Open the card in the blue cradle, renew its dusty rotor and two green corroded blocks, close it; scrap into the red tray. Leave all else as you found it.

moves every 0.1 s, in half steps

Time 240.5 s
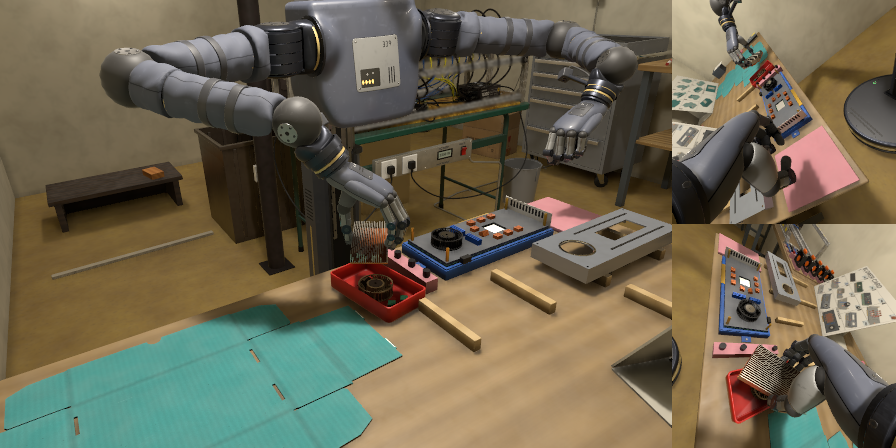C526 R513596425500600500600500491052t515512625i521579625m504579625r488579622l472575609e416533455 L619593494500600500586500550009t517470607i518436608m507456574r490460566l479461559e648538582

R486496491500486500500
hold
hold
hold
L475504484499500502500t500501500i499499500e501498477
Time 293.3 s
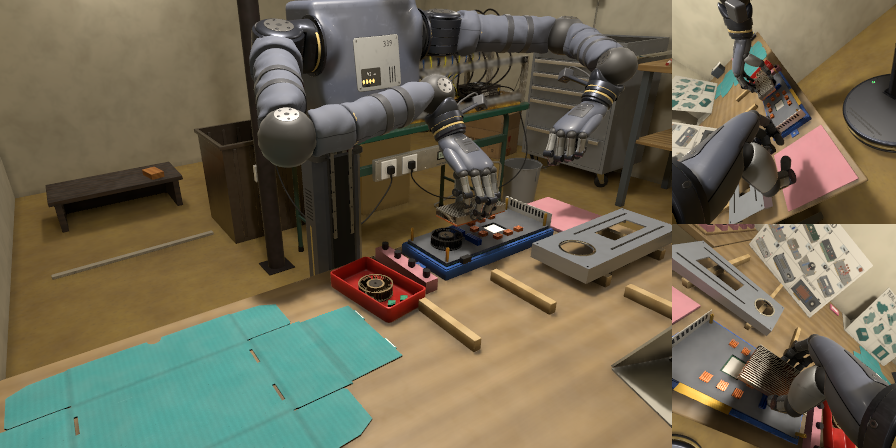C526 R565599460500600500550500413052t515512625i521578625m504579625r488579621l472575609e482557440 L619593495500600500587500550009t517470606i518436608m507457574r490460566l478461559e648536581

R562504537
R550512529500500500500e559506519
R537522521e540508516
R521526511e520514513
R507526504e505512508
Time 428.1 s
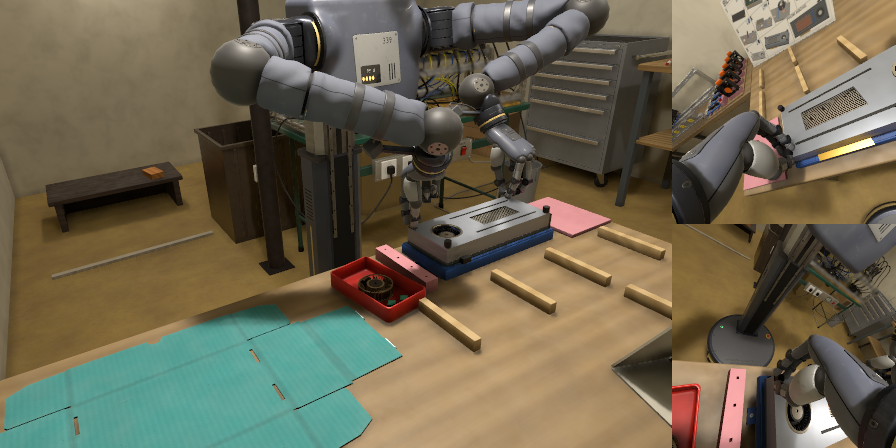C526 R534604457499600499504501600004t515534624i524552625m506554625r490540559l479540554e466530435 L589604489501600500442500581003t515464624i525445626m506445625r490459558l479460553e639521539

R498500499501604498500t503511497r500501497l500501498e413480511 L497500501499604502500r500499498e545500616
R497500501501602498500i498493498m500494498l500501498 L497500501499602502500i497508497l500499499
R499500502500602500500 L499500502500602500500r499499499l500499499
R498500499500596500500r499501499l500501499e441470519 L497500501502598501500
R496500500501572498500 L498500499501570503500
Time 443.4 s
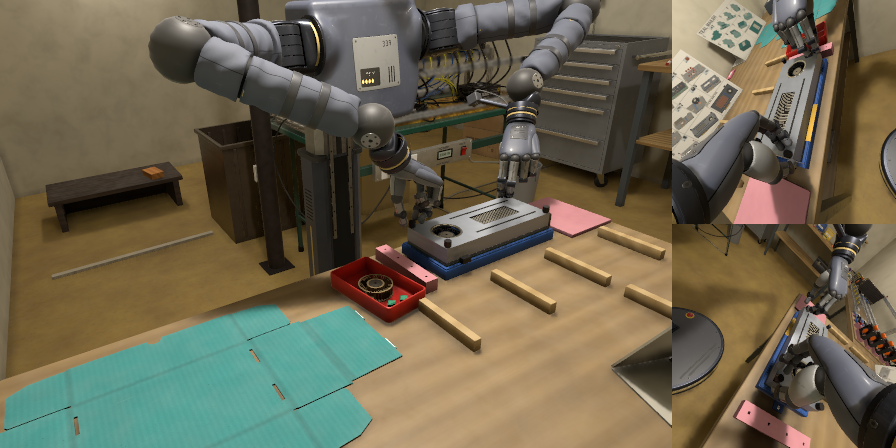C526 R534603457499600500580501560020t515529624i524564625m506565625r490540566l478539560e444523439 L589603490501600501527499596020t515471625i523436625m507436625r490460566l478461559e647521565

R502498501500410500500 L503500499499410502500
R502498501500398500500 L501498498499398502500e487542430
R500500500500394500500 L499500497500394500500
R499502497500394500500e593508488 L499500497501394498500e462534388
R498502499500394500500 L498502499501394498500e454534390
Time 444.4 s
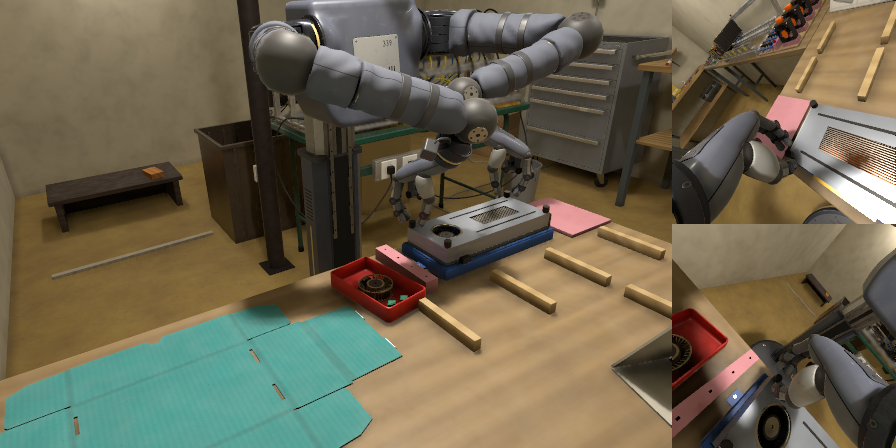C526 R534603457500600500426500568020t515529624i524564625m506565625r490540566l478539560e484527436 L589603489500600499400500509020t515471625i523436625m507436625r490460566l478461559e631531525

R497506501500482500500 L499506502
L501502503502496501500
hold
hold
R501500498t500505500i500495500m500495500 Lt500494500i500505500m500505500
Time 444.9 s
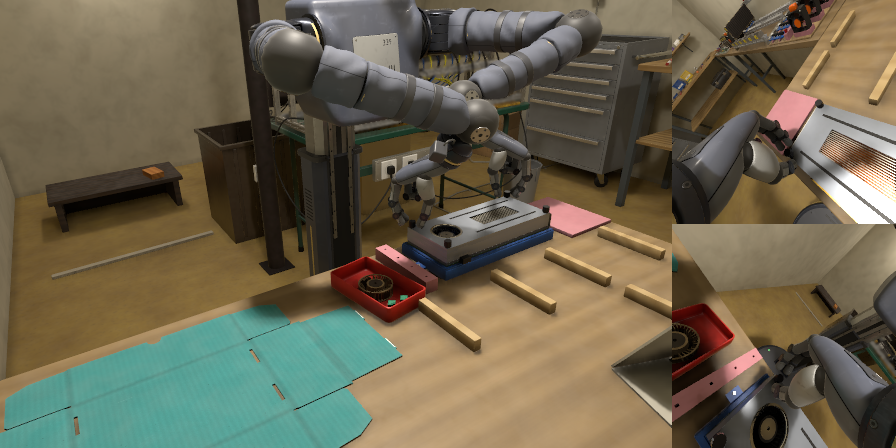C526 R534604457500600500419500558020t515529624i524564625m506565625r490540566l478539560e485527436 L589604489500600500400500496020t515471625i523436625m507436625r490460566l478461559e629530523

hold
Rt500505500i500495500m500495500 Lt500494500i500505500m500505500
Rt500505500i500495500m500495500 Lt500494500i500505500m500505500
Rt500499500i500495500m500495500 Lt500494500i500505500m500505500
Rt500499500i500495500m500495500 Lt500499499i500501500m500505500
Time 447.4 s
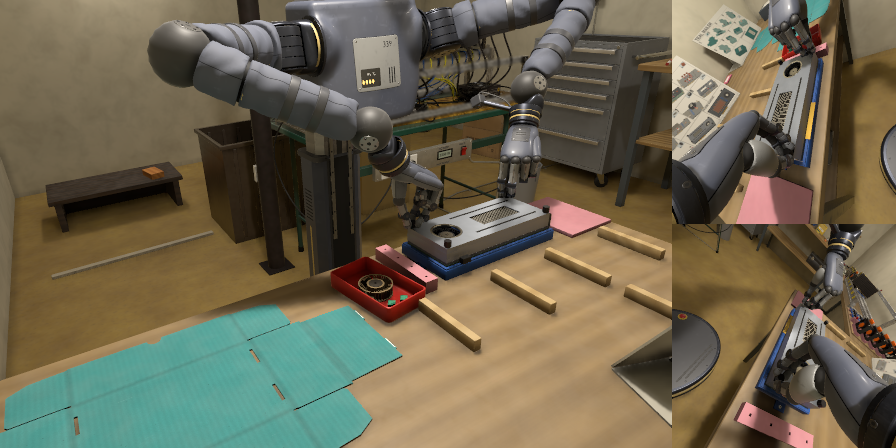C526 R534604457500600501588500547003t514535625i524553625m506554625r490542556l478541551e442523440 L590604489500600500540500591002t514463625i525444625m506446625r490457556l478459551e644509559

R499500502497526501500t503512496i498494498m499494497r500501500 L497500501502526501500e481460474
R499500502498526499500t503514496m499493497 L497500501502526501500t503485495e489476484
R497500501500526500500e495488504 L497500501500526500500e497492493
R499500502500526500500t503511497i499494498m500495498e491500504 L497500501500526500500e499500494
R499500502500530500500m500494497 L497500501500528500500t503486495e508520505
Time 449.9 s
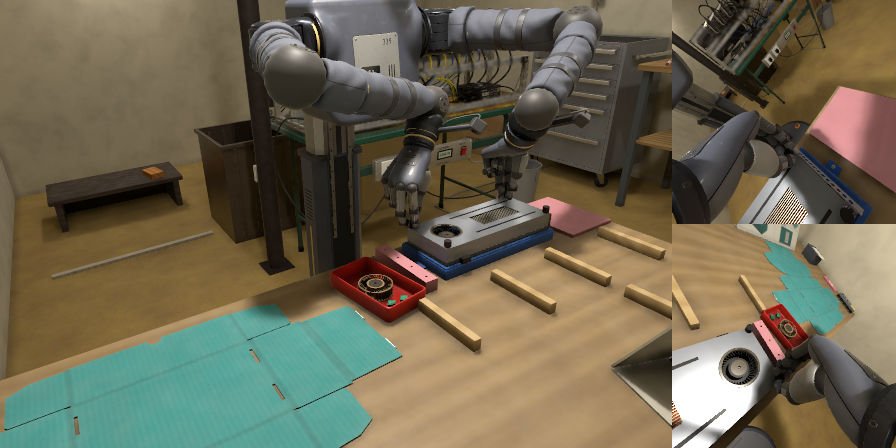C526 R534604457500600500447500415002t513536624i525552625m506554625r490543556l478541551e485533436 L589604489499600500511500401003t516464625i523443626m506447624r490457556l478459551e629528523

Rt505510497i498496499m500494497 L502500504t498488496i499507497
Rt502503499i499499499m500498499 Lt499496499i500503499
Rt500499500i500501500m500502500 Lt500501500i500499500m500499500
Rt500498500i500502500m500503500 Lt500502500i499498500m500498500
Rt500497500i500503500m500504500 Lt500503500i500496500m500496500
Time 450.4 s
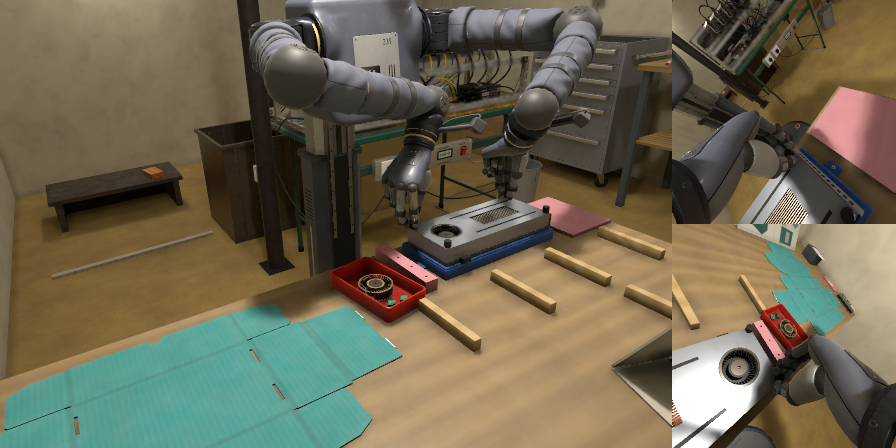C526 R534604457500600500448500415006t513534624i525554625m506556625r490543556l478541551e485533436 L589604489499600500511500401007t516466626i523442626m506446624r490457556l478459551e629528523

R497500501t500496500i500504500m500504500 Lt500503499i500495500m500495500
Rt501489500i501515500m500513500r500500503l500499503 Lt499510499i500489500m500486501r500502504l500500503
Rt501482500i500522499m500520500r500499504 Lt499519499i500483500m500480501r500501504l500501503
Ri499520500m500518500r500498507l501498506 Li500484499m500481500r500502507l501502506
Rt501491500l501499503 Lm500488500l500501504
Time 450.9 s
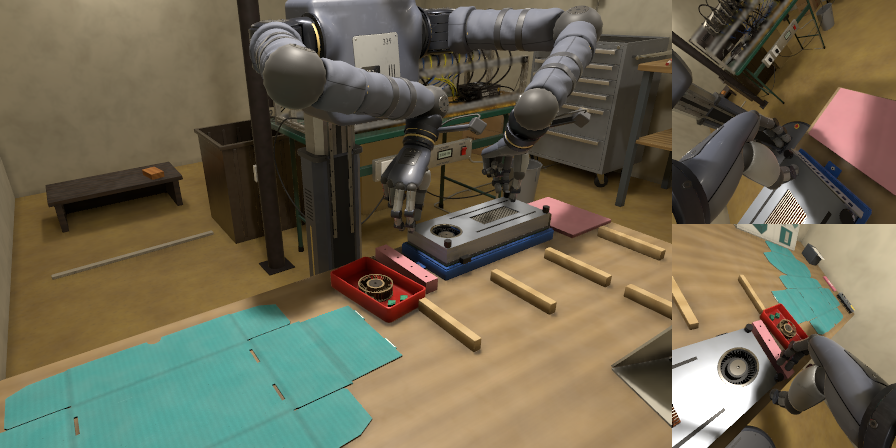C526 R534604457500600500447500415037t514520624i525572625m506573625r490542559l478540553e485533436 L589604489500600500511500401036t515480625i523428626m507429625r490459559l478459553e629528523

Rr500501503 Lt500503500r500500504l500500503
Rr500500502l500500502 Lr500500502l500500502
Rr500500502 Lr500500502
Rr500499503
Rr500499501l500500502 Ll500500501
Rr500499501e507476500 Lr500500501
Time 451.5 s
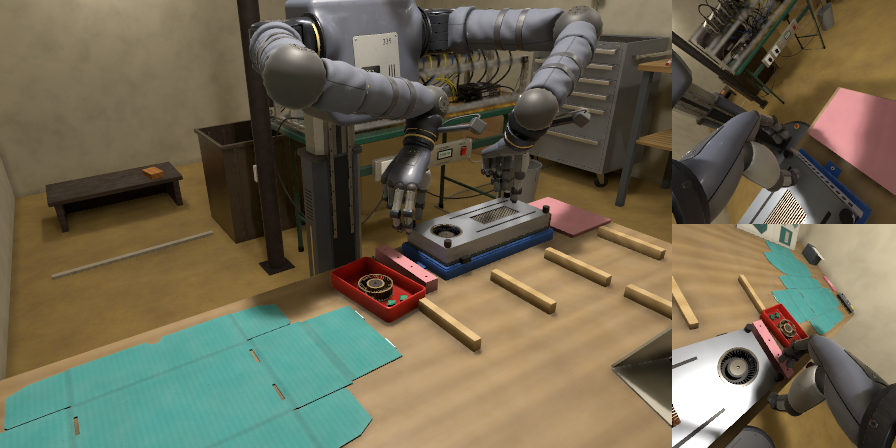C526 R534604457500600500447500415049t515515624i524579625m506579625r490540566l478539559e485533436 L589604489500600500511500401050t515486625i523421625m507421625r490459565l478460559e629528523

Re518454505
Rl501500501e523440505
Re525440509 Ll501501501
R500496500e520450510 L500496500
R499490502e510464506 L500490500
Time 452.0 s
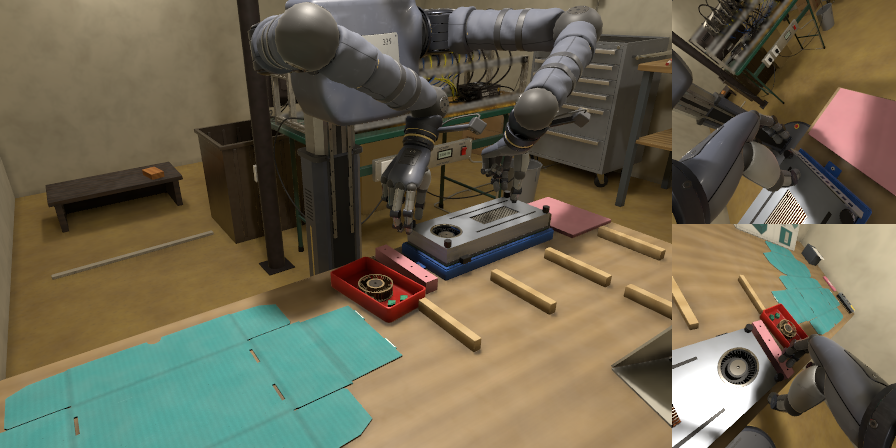C526 R534603457500600500447500415050t515515624i524579625m506579625r490540566l479539560e491519438 L589603489500600500511500401050t515486625i523421625m507421625r490459566l479461560e629528523

R498470499500502500500e498466503 L500472500
R497450498500504500500e486462503 L501450503500498500500
R482438498500514500500e471464501 L510436514500486500500
R462434493500530500500e457458501 L529432528500468500500
R455442488500538500500e456448505 L535444534500462500500
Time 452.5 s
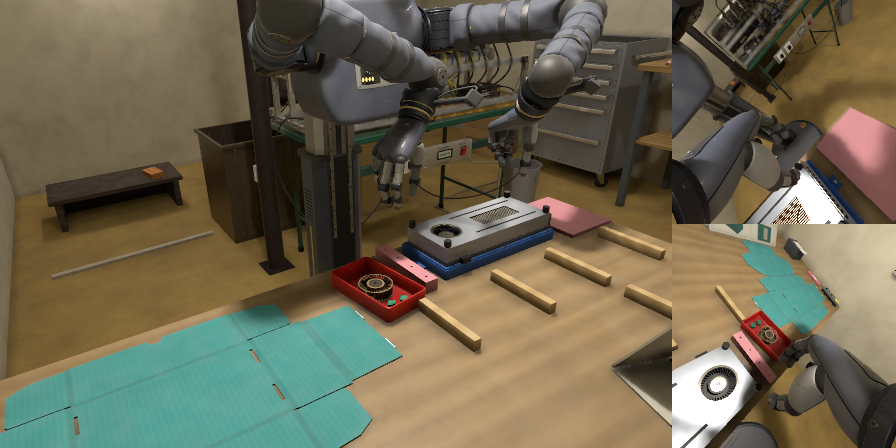C526 R529589455501600500435500424050t515515624i524579625m506579625r490540566l479539560e485509439 L593589493500600500527500404050t515486625i523421625m507421625r490459566l479461560e634521530

R461458490500534500500e472432518 L531460529500466500500
R469470492502526501500e503386547 L525470523500472500500
R470472491502526501500e516372565 L522472521502474501500
R470470491500528500500e505404555 L523472524502476501500
R477478495500520500500e496450533 L517480518500482500500
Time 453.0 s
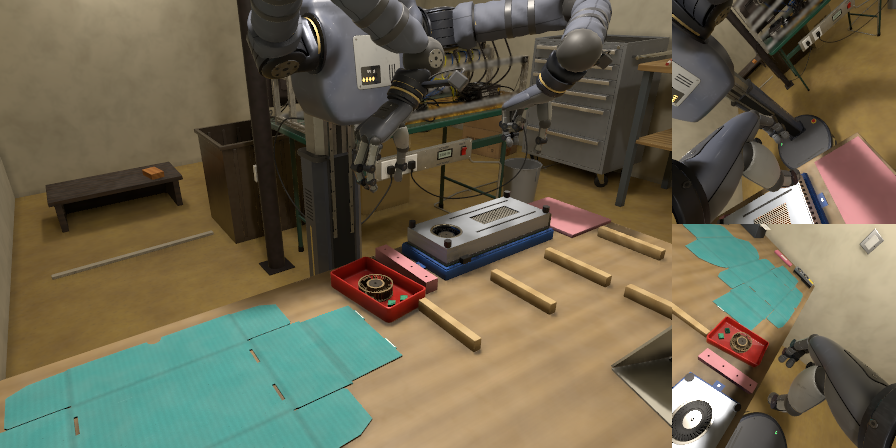C526 R520581453501600500417501444050t515515624i524579625m506579625r490540566l479539560e483483450 L600581500500600500550500413050t515486625i523421625m507421625r490459566l479461560e641517543

R489490495 L507490507500490500500
R496498495500502500500
hold
hold
hold
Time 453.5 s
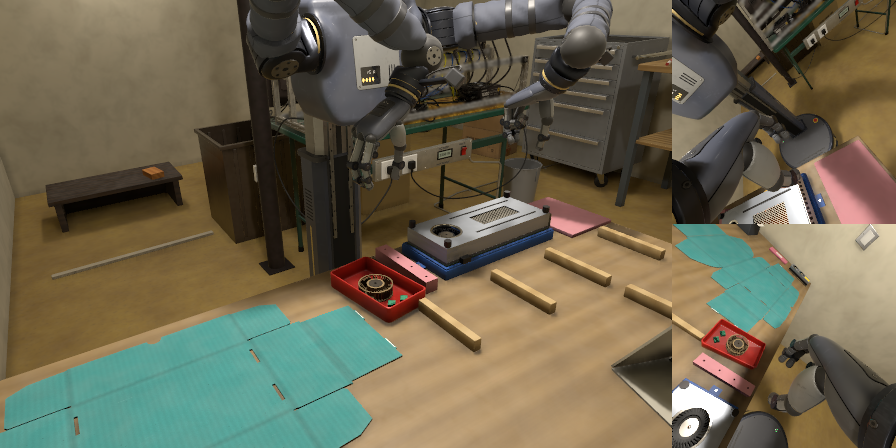C526 R519580452501600500416501446050t515515624i524579625m506579625r490540566l479539560e482481451 L600580500500600500552500415050t515486625i523421625m507421625r490459566l479461560e642516546

R501500503
R501500503 L499500502
hold
hold
L502500501
hold
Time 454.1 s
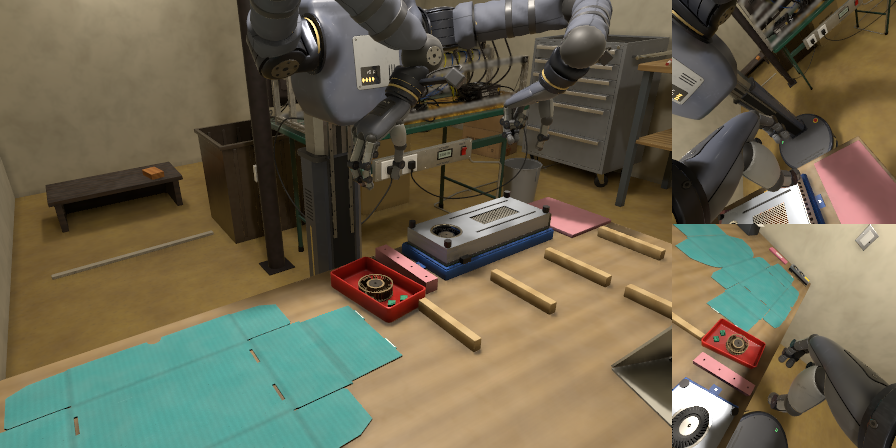C526 R520580453501600500416501445050t515515624i524579625m506579625r490540566l479539560e482481452 L600580500500600500552500415050t515486625i523421625m507421625r490459566l479461560e642516546

L500500500
hold
hold
hold
hold
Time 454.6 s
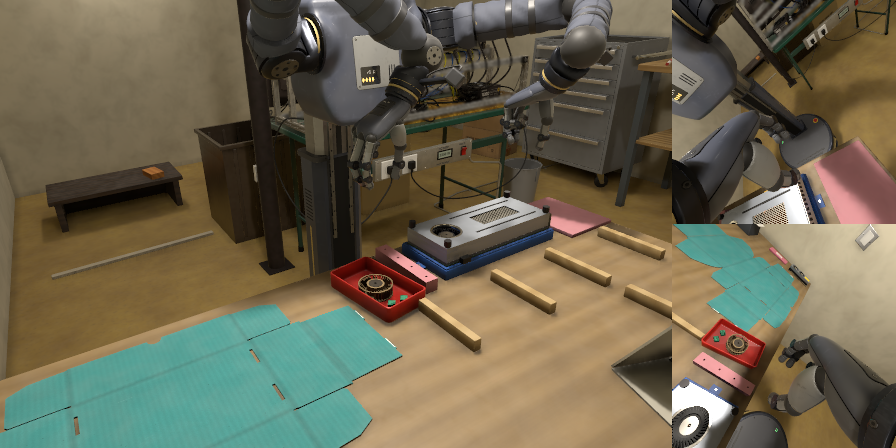C526 R520580453501600500416501445050t515515624i524579625m506579625r490540566l479539560e482481452 L600580500500600500552500415050t515486625i523421625m507421625r490459566l479461560e642516546

hold
hold
hold
hold
hold
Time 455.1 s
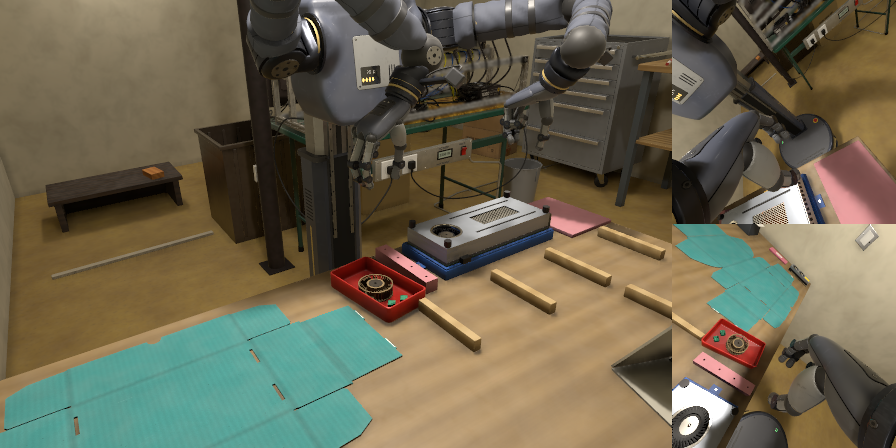C526 R520580453501600500416501445050t515515624i524579625m506579625r490540566l479539560e482481452 L600580500500600500552500415050t515486625i523421625m507421625r490459566l479461560e642516546

done
